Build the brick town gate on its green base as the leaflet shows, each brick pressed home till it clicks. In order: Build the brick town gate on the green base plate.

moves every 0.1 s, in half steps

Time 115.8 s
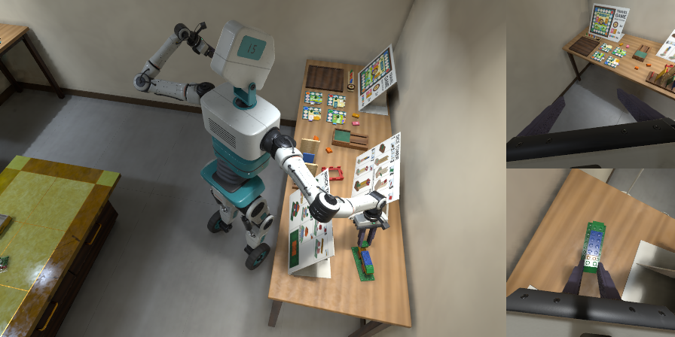C553 R627829389503596471401500489031e563732382 L460738614560573533549498413128e371734556

R501518490498506499500
hold
hold
R499500502500500500500
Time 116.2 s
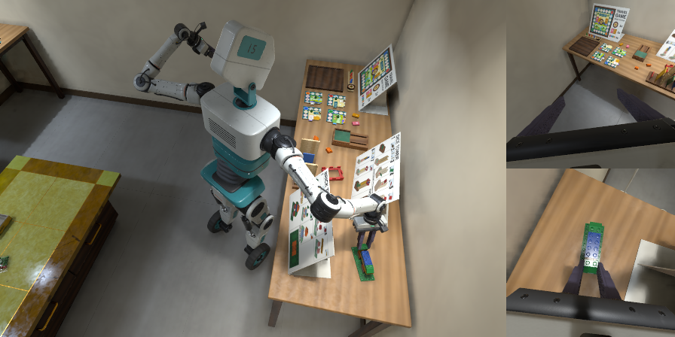C553 R627832388502596471400500492031e564732383 L459738614560573533549498413128e371734556

hold
R500500500
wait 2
R503500497
R504500495500502500500
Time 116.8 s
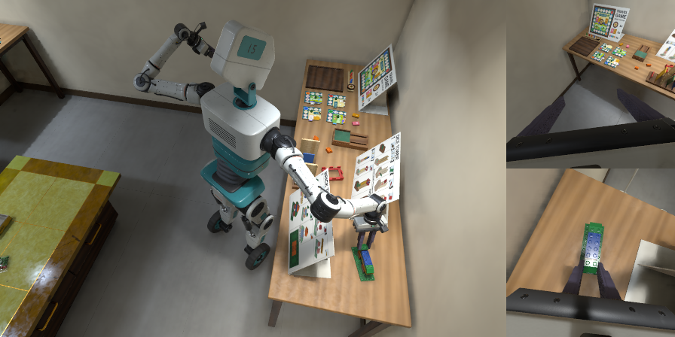C553 R627832388502596471400500492031e564732383 L460738614560573533549499413128e371734556

R502500494
R501500496
hold
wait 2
R501506498
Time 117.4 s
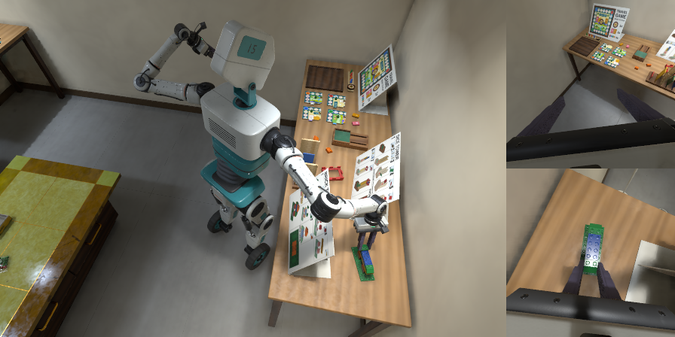C553 R627832387502596471400500493031e564732383 L460738614560573533549499413128e371734556

R501512498
R500516500503498500500
R500518500
R500520500500500500500
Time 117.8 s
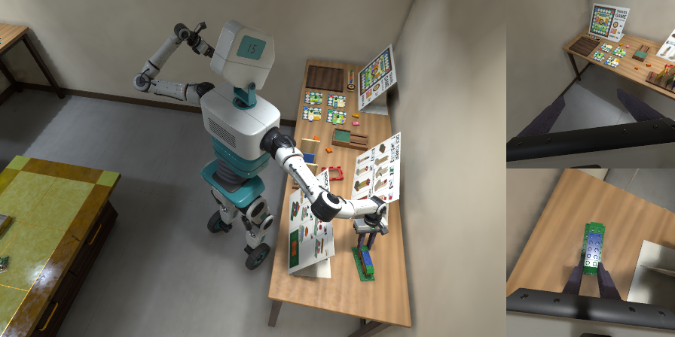C553 R628834387503596471400501492031e565732383 L459738614560573533549498413128e371734556

R500522500
R498522499
hold
hold
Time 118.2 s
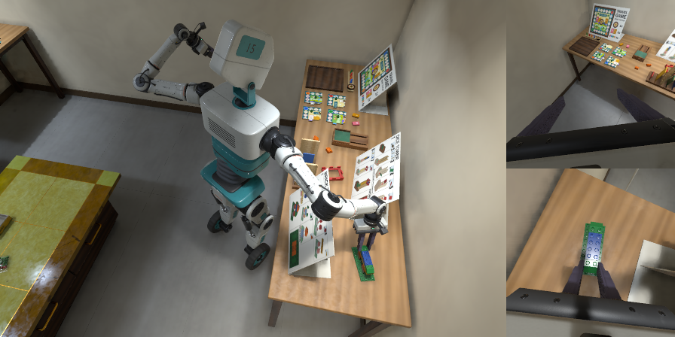C553 R628834387503596471400500493031e566732383 L459739614560573533549498413128e371734556

R498510499
R498500499502500501515
R498498499
hold
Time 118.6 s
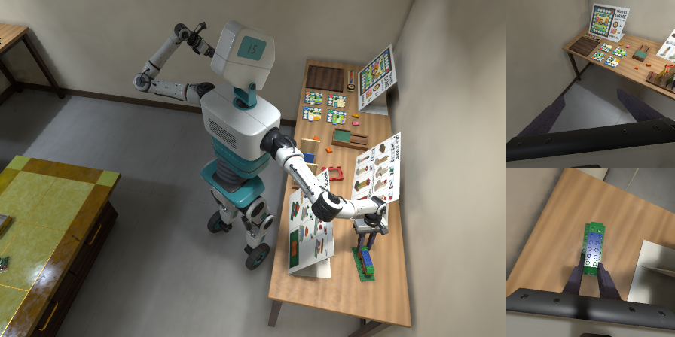C553 R628834387502596471400500492031e565732383 L460738614560573533549499413128e371734556

hold
hold
hold
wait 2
R500472503500498500504
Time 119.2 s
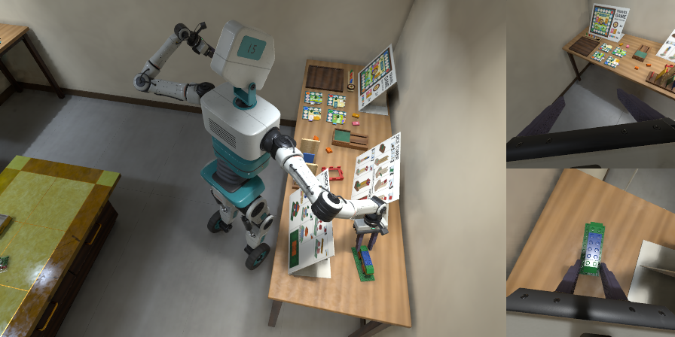C553 R627834387502596471400500492046e565732383 L460738614560573533549499413128e371734556

R500442506500496500500e475498489
R497418513501492498500
R496404526501490498500
R493402539501488498500
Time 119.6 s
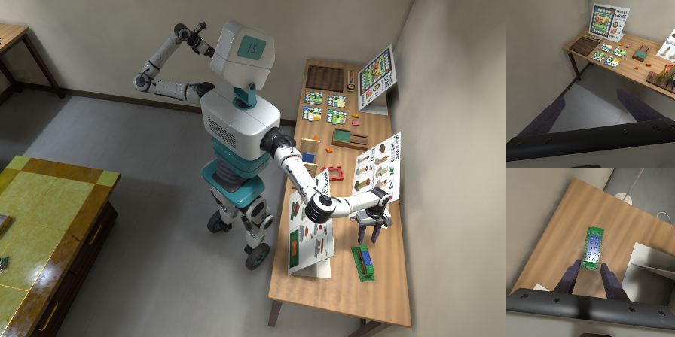C553 R627817390505596472401501487050e558730380 L459738614560573533549499413128e371734556

R493406552501486496500e477494493
R491416569501484496500e491498498
R488428585501482496500e504502501
R486444596502482494500
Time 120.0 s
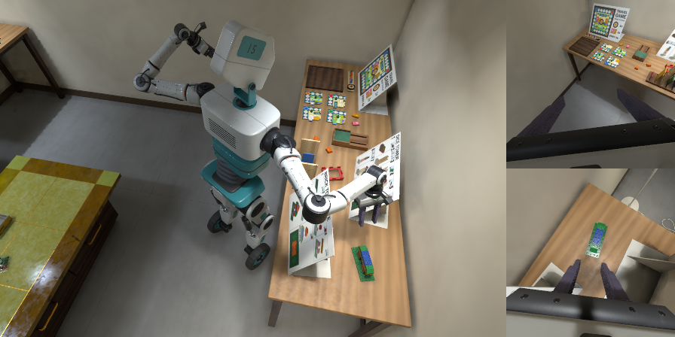C553 R625798404512596474403505475050e555729379 L459738614560573533549499413128e371734556

R486456602502482491500
R485464606503480490500
R484472610506478490500
R483478612508478491500e544514517
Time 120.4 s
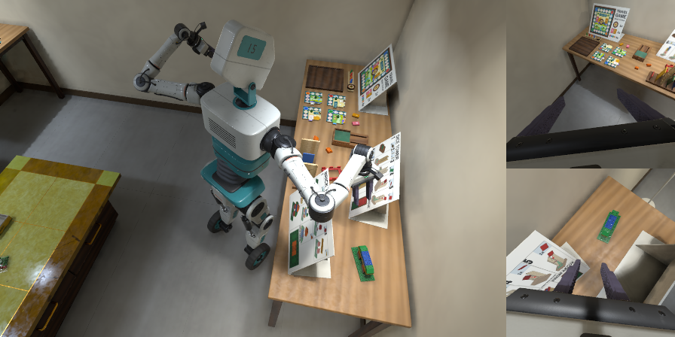C553 R622790427523595479409514461050e561729381 L460738614560573533549499413128e371734556

R483482612509478492500e553516524
R484486613511478491500e557516528
R483490615511478491500
R483492615511478494500
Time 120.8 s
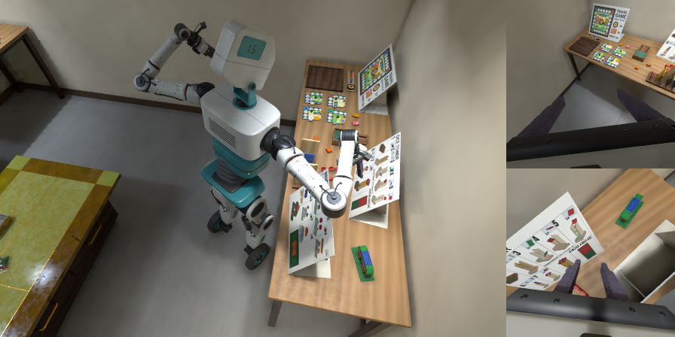C553 R618786452533594490418523448050e574733388 L460738614560573533549499413128e371734556

R480496615511476496500
R480498615510476498500
R480500615508478499500
R479502614506478500500
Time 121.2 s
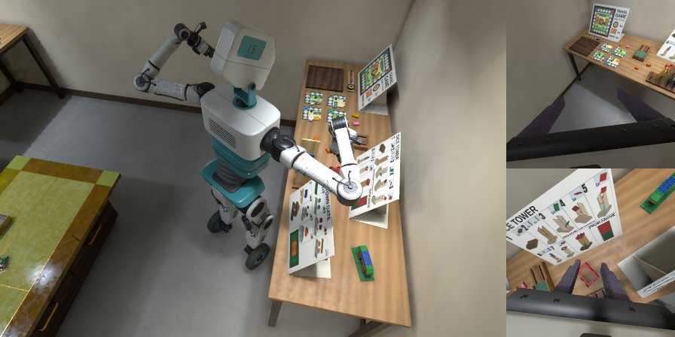C553 R613786478536593502429529436050e591735402 L460738614560573533549499413128e371734556

R477502612502478501500
R479504611499478502500
R480508609496480502500e554510621
R478512608493480502500
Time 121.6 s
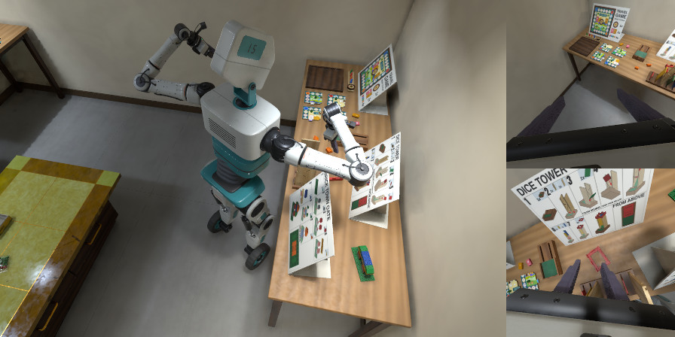C553 R609787502534594506439527425050e605738427 L460738614560573533549499413128e371734556

R480512609490480499500
R480518606487482500500e520498630
R480520606486482498500e507480630
R479526604485482495500e494470627 Le500500500
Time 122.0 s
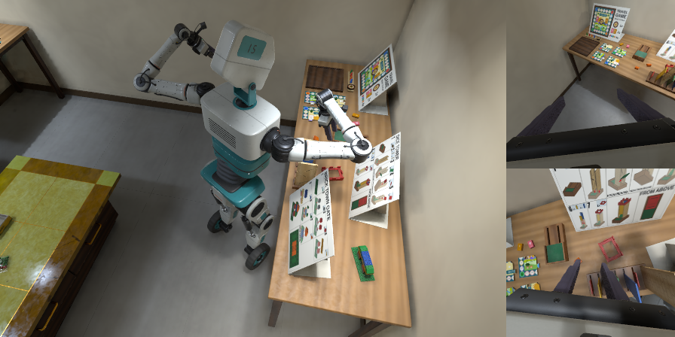C553 R604791526533594501451518415050e610737456 L460738614560573533550499413128e371734556

R479532601484484494500e483480620
R483540596484486494500
R484550595484484494500
R485562588487484494500
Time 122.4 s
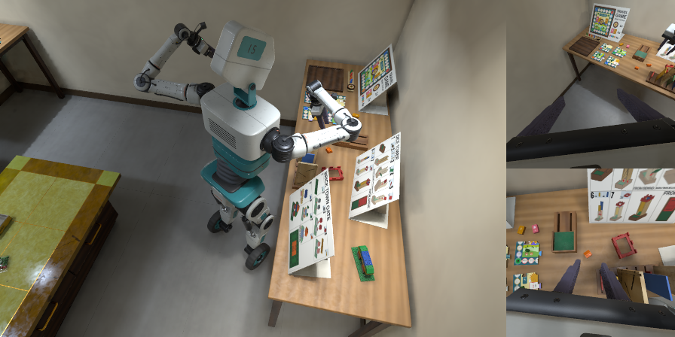C553 R600799548538592492461508408050e604737483 L460738614560573533550499413128e371734556

R486574578490486494500
R491584566491486495500
R493594554493486496500
R494600540495488496500
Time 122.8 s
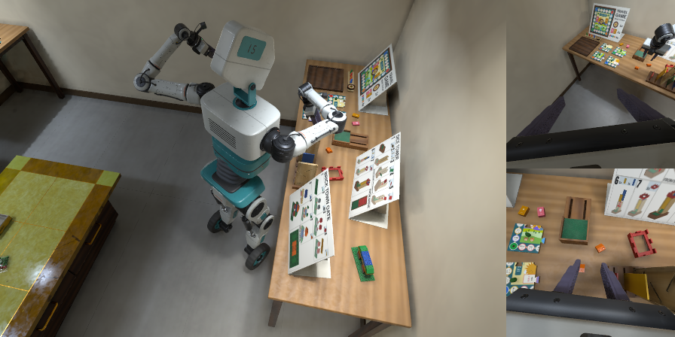C553 R597817562542590488471501404050e593745500 L460738614560573533550499413128e371734556

R496598529498488496500
R498582517
R501562508500494500500
R500536503
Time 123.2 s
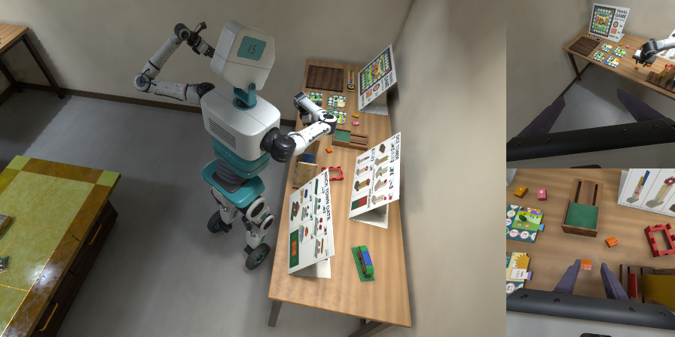C553 R597835567544589489477499403050e587754505 L460738614560573533549499413128e371734556

hold
R501502498503500500500
hold
hold
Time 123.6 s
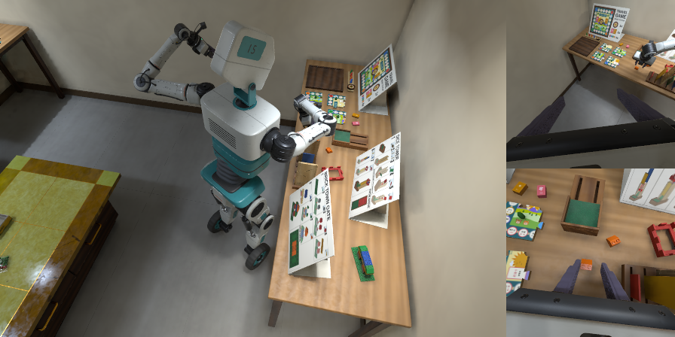C553 R597836567544589490477500403050e587755505 L460738614560573533549499413128e371734556

R500500500
R502502501
R510512506
R519526509
R515534507
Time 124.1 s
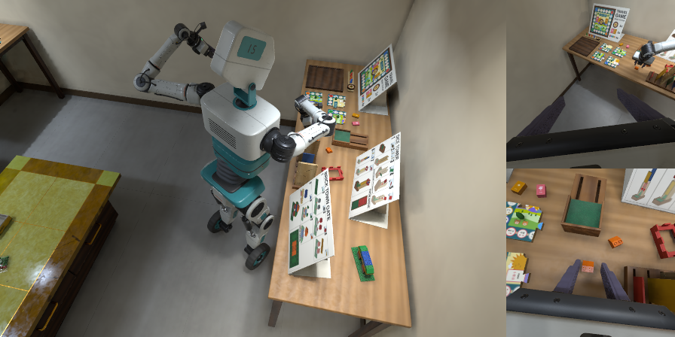C553 R599839568544589490477500403050e586756505 L460738614560573533549499413128e371734556

R509538505500498500500
R503532503
R502522501
R500512500
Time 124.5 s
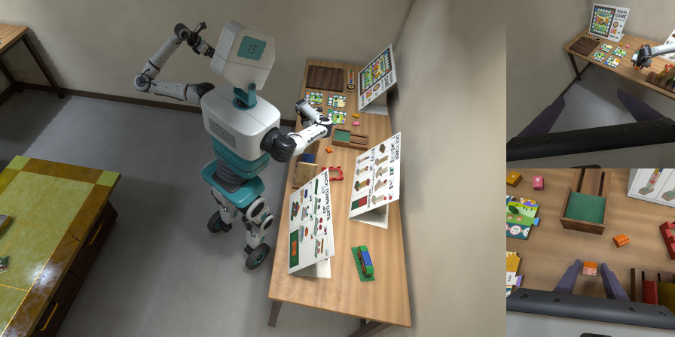C553 R600846569544589490478500402050e584760506 L460738614560573533549499413128e371734556

hold
hold
R500498500500500500460
R500498500500500500460
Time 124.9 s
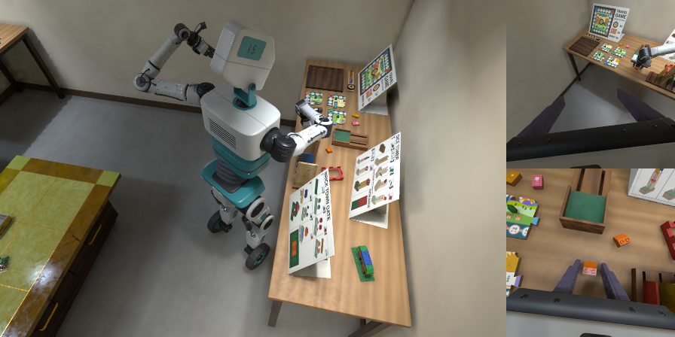C553 R600846569544589490478500402050e584760506 L460738614560573533549499413128e371734556

R500500500500500500460
hold
R500500500500500500463
hold
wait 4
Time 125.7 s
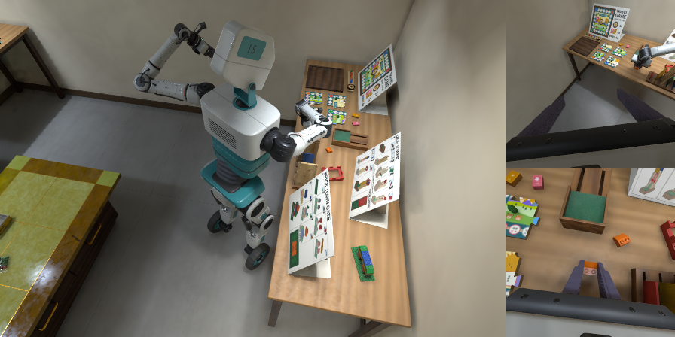C553 R600846569544589490478500402031e584760506 L460738614560573533549499413128e371734556

R501474498500502500500
R501444496500504500500
R502420486502506501500
R504406474503510503500
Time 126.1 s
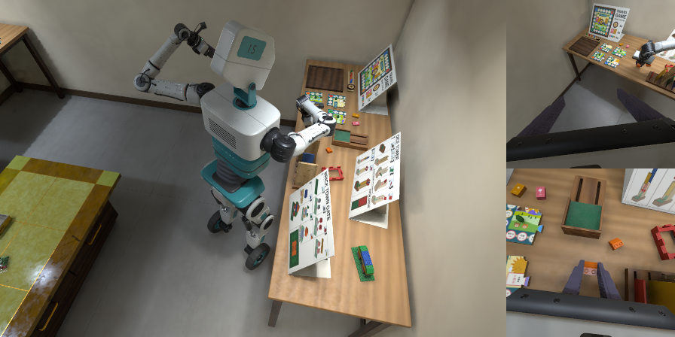C553 R600836567544589490476501403031e588754504 L460738614560573533549498413128e371734556

R506402463505512504500
R506404453505514504500
R508414438506514505500e547452440
R510424427508514507500
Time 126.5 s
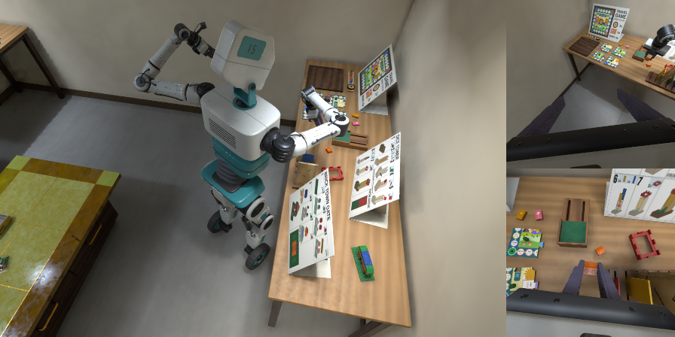C553 R602815557541591491467505406031e599744493 L460738614560573533549498413128e371734556

R512434415510514506500
R515446410512516505500
R514456404513516506500
R515464400513516506500
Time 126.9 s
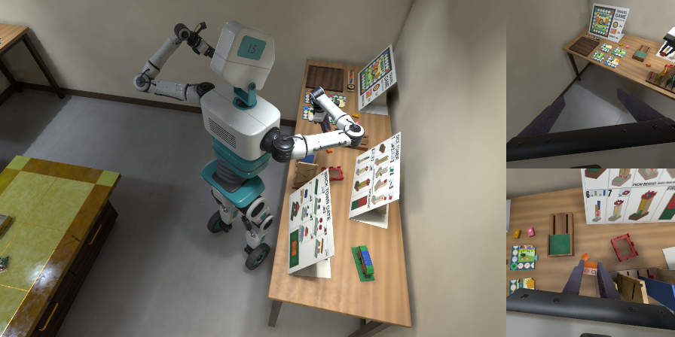C553 R604802538536593497457514411031e608738470 L460738614560573533549498413128e371734556

R516472398515516505500
R516478395513516503500
R518482394511518502500
R518486394511518502500
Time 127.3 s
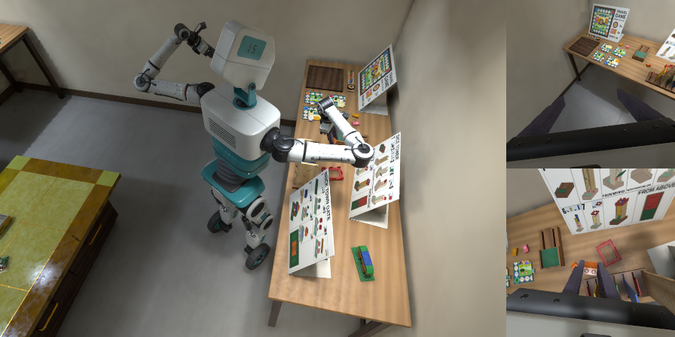C553 R608797515535594503446522419031e609737442 L460738614560573533549498413128e371734556

R516488392510518501500
R517490391508520499500
R519492392504520498500
R517494391500520497500
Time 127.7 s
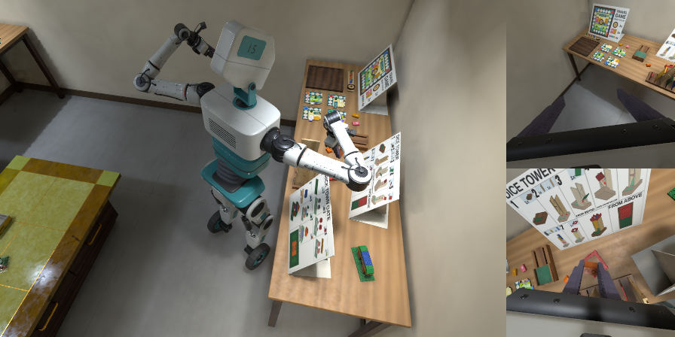C553 R612794492536593505436528429031e599736414 L460738614560573533549498413128e371734556

R517496388496522499500
R517496388494522500500
R517498388492522501500
R517500388489522501500e436502442
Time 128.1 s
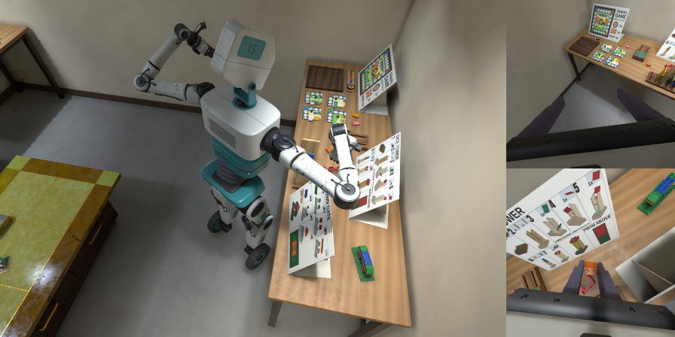C553 R616793467536593496425526439031e584735395 L460738614560573533549498413128e371734556

R516500387486524504500e440504451
R515502384485524505500e443504459
R514504385485522505500
R514506388485522508500
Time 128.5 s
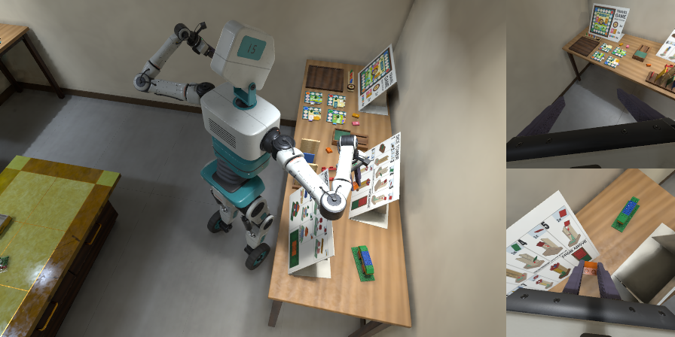C553 R619794442531593481415518451031e570735385 L460738614560573533549498413128e371734556

R514506388485522508500
R513508387486522507500
R513512387488522508500e462496483
R513514390489520506500e469496490
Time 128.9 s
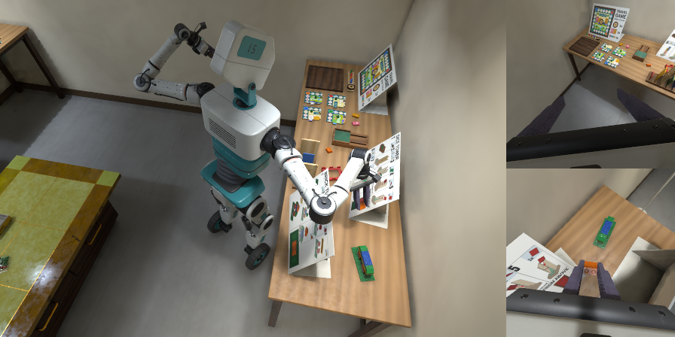C553 R622796417520593468407508465031e561734381 L459738614560573533549499413128e371734556

R515518391489520506500e472492489
R513522393490518505500e478494492 Le500498497
R513528395492516503500e480494493
R515536400493516502500e490498497
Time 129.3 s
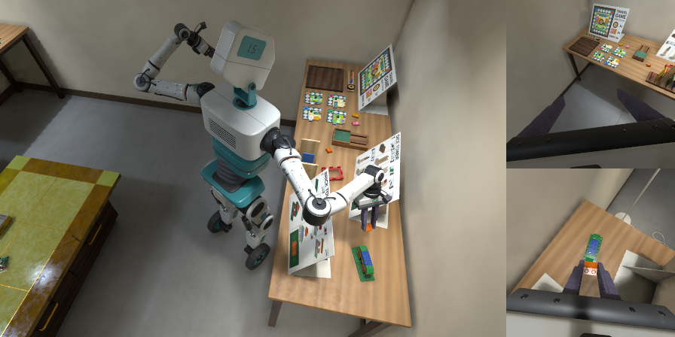C553 R625801393510591459402501478031e556732379 L460738614560573533549498413128e371734556

R513548405496516502500
R512560415497514500500
R511574433496510499500
R508582451496508499500
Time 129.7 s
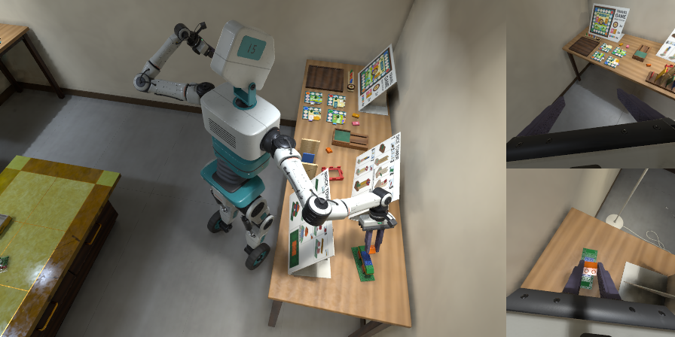C553 R628814374504590456401499489031e557733380 L460738614560573533549499413128e371734556

R506574471497506497500e519512506
R505556488500504497500e515514505
R501530498
R499510502500500500500
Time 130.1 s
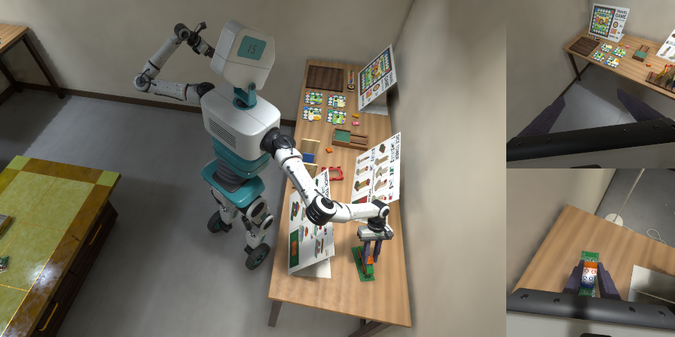C553 R628826370503589455400500493031e560735381 L460738614560573533549498413128e371734556

hold
R502500501
hold
hold
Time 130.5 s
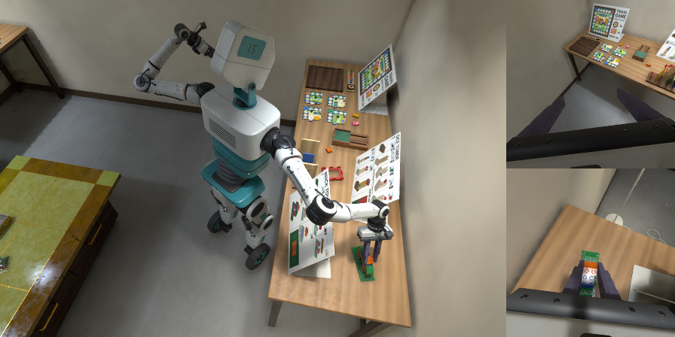C553 R628826370503589455400500493031e561735381 L460738614560573533549499413128e371734556

hold
R500502500
R502506501
R503508500
R503510500
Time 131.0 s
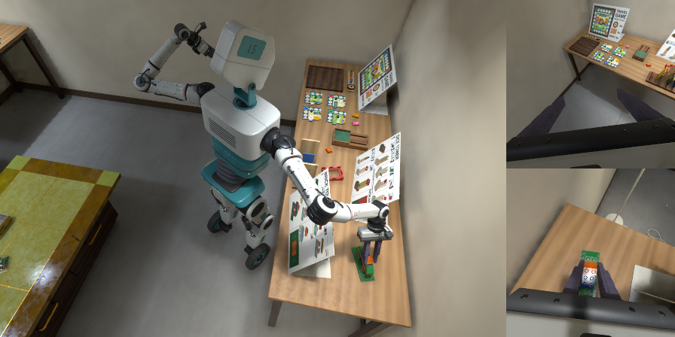C553 R629828370503589454400500493031e561735381 L460738614560573533549499413128e371734556

R500512500
R499514502
R500520500
R500524500
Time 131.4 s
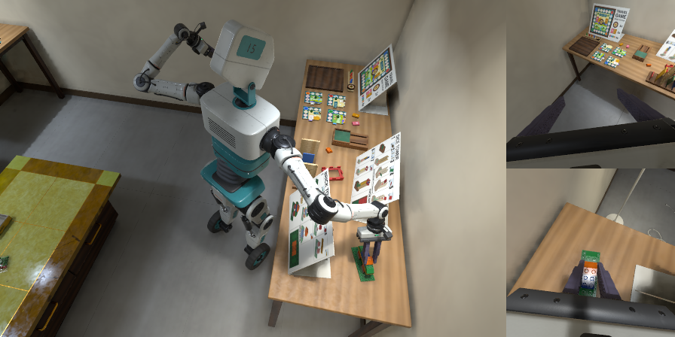C553 R629829370504589454400500493031e562735382 L459738614560573533549498413128e371734556

hold
hold
hold
R500510500
R500500500503500503515
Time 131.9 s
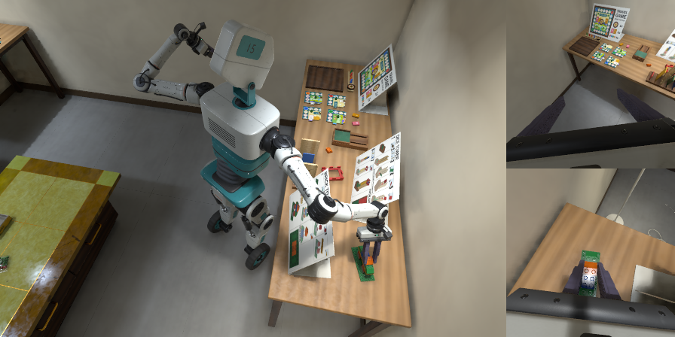C553 R629829370504589454400500493031e562735382 L459739614560573533549498413128e371734556

R500498500
hold
R499500502501500498500
hold
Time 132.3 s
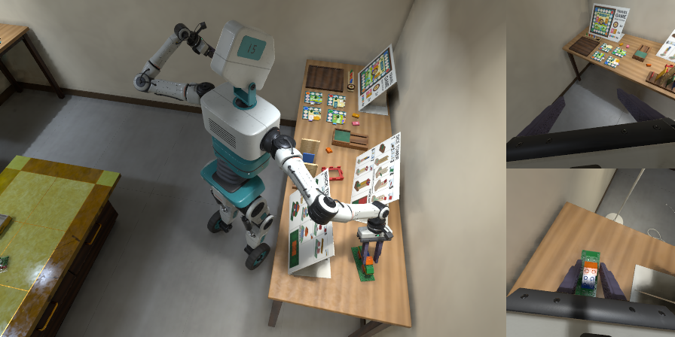C553 R629829370503589455400500493046e562735382 L459738614560573533549498413128e371734556

hold
hold
hold
R499472502502498501504
R499444507500494503500e478496492
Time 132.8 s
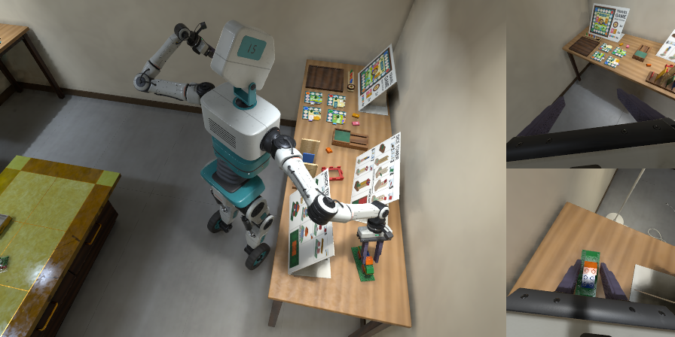C553 R629826370503589455400500492046e561734381 L460738614560573533549499413128e371734556

R498430527502488504500e480496493
R498426551505484507500e485494495
R496440575506480508500e496492499
R494458595505478507500e510500503
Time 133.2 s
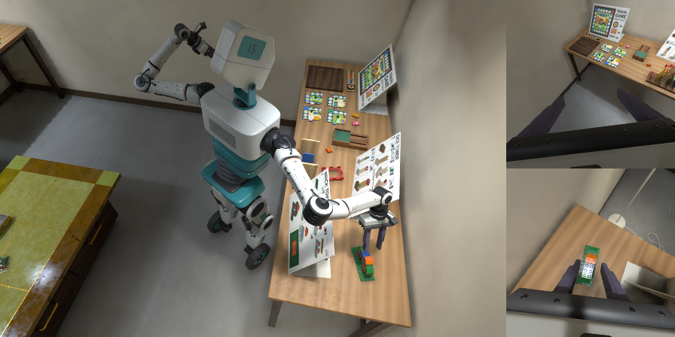C553 R628811381505591459402497480050e557733380 L459738614560573533550499413128e371734556

R494472605506474505500
R495482610509472502500
R494488611510472501500
R496492612511470499500
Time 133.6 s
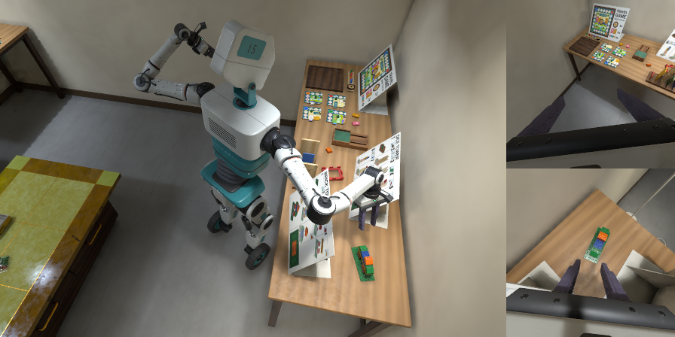C553 R627807404512593465408497460050e561733381 L460738614560573533549499413128e371734556

R497494611511468496500
R497494611512466495500e522512508
R498496609514466493500
R497498608512466492500
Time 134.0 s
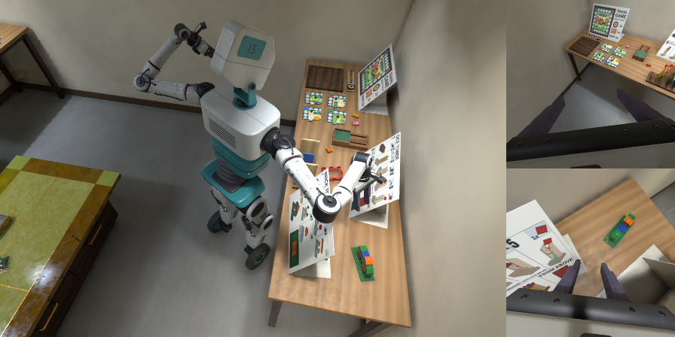C553 R626805429523595478421505439050e566735383 L460738614560573533549499413128e371734556

R495500607511466494500
R497498608510466495500
R495500610508464497500
R493502613506464500500
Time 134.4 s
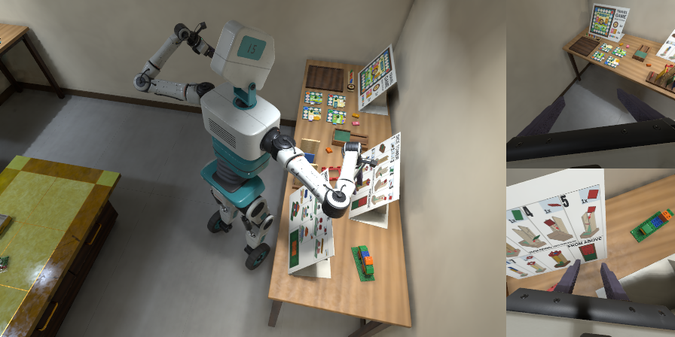C553 R625805453531595491441512421050e576735389 L460738614560573533549499413128e371734556

R491502611505464504500
R491502611502466507500
R491504608499466510500
R488506609497466513500
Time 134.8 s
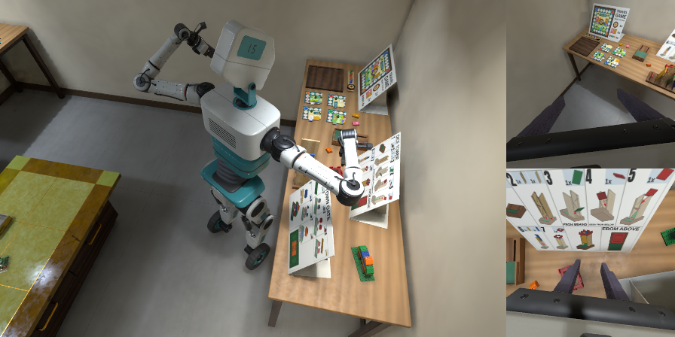C553 R623805477528596500463510408050e592737403 L460738614560573533549499413128e371734556

R488508606495466515500
R488510603494468516500e558500598
R488512603494470516500e550494604
R488512603493470515500e541498606
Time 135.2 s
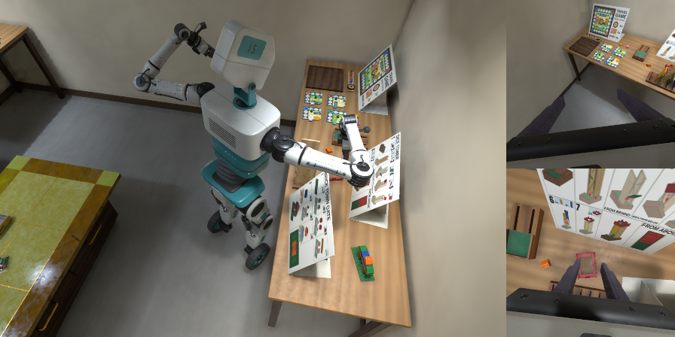C553 R620808500515599500486502401050e605737425 L460738614560573533549499413128e371734556

R487516605494468516500e531506608
R488520606495470515500e521512608
R489528602498472511500
R489538599499472510500
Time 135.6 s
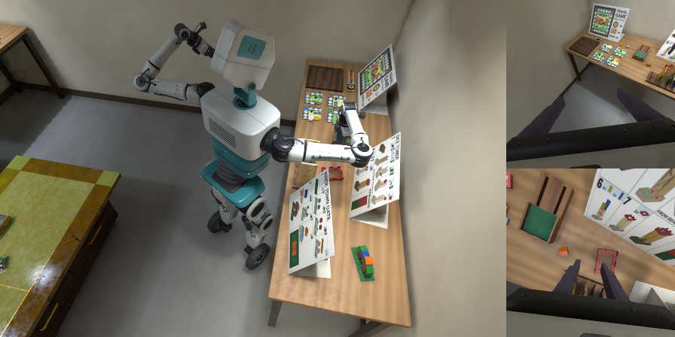C553 R617812523504600498509497400050e610739450 L460738614560573533549499413128e371734556

R490550594500474506500
R494560587502476504500
R497574568503480503500
R498582548506482500500
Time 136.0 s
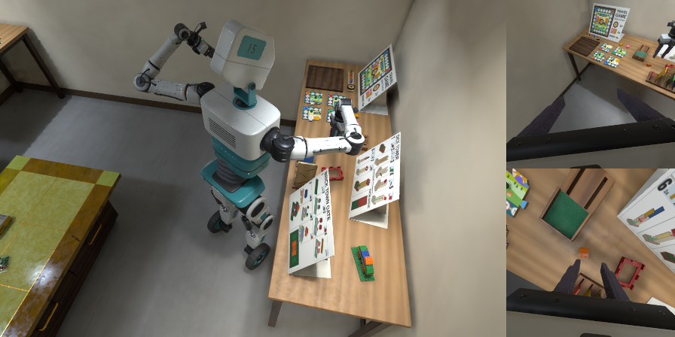C553 R615825542500600498527498404050e608746470 L459738614560573533549499413128e371734556

R501574527506488500500
R501558511504494498500
R503532503
hold
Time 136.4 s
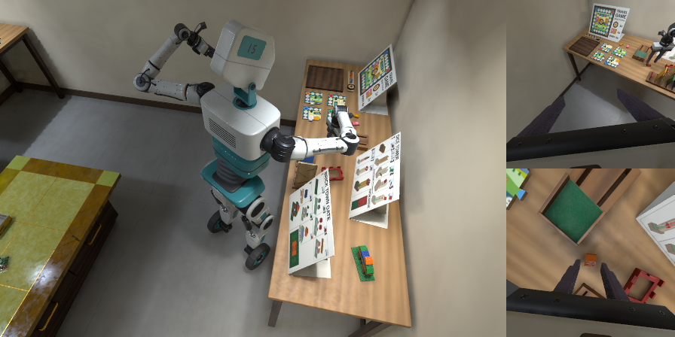C553 R615838546500600500533500406050e605752474 L460738614560573533549499413128e371734556

R501500498
R500500500500500500500
hold
hold
